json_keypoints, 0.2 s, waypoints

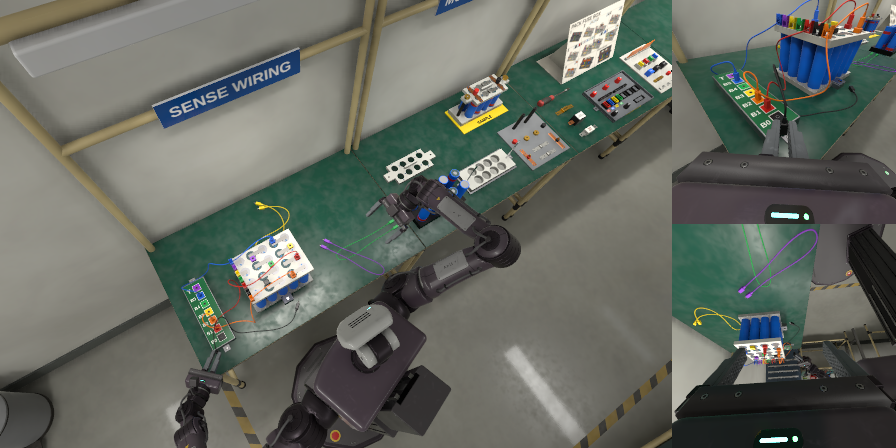R 268 -419 286, 23 63 -74, -94 34 0, 110. L 451 250 78, 41 -82 -41, -89 -45 0, 11. Base. Camera 91 188 1560, 21 -37 -91, -78 -62 7
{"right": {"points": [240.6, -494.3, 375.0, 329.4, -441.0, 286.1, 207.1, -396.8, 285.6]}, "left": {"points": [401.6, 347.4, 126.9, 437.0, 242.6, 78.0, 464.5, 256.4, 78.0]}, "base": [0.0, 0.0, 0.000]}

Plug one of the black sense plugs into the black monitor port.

{"right": {"points": [240.5, -494.3, 374.9, 329.3, -440.9, 286.1, 207.0, -396.7, 285.6]}, "left": {"points": [414.6, 331.5, 125.3, 454.7, 229.0, 76.4, 472.9, 238.1, 76.4]}, "base": [0.0, 0.1, 0.000]}
